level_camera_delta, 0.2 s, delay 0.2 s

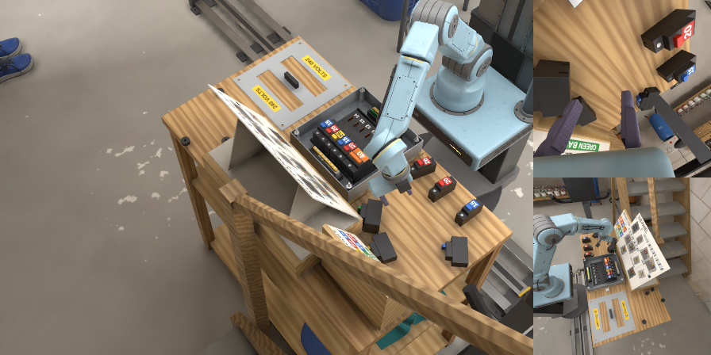R 265 1506 905, 36 93 -5, 90 -33 27, 54. Base. Camera 1613, -5 84 54, 100 6 0

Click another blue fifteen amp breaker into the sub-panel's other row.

R562537432460414494500 B500500500
